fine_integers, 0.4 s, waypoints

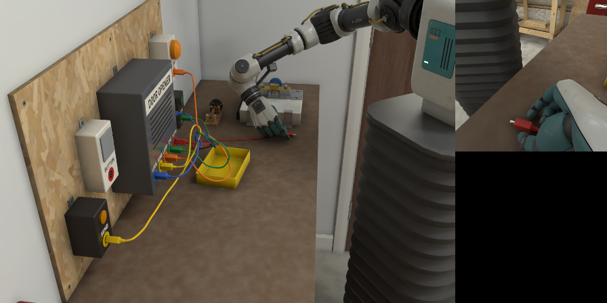R 186 -431 14, -57 20 -80, 34 94 0, 12, tips 16 28 124, 15 66 125, 6 44 74, -10 40 66, -22 39 59. Base. Camera 881 722 700, -35 -80 -49, -91 41 -2
18562,-43108,1422,-4329,-24643,-1446,1210,1551,2780,12421,1495,6625,12530,640,4355,7371,-1005,4038,6631,-2160,3905,5936,0,0,0

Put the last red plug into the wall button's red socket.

18522,-43109,1303,-4332,-24648,-1467,222,1571,3460,12445,1608,5757,12558,633,4368,7395,-1007,4039,6630,-2157,3912,5949,9,12,2
